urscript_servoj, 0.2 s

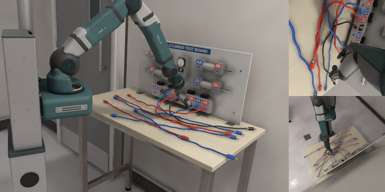R joints -2 42 107 -7 -78, 659 -7 935, 41 -57 -71, 48 80 -37, 16, tips 17 25 106, 17 69 107, 6 44 74. Torso joints 705. Base. Camera -114 -1030 1396, 42 85 -31, 90 -43 5
servoj([-0.0385, 0.7272, 1.8631, -0.1139, -1.3535])
rq_move(212)
set_thumb([0.017, 0.025, 0.106])
set_index([0.017, 0.069, 0.107])
set_middle([0.006, 0.044, 0.074])
set_torso([0.705])
set_base([0.000, 0.000, 0.0000])

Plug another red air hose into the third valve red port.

servoj([-0.0082, 0.7184, 1.9002, -0.1867, -1.2268])
set_middle([0.006, 0.044, 0.075])
set_base([0.000, 0.000, 0.0003])
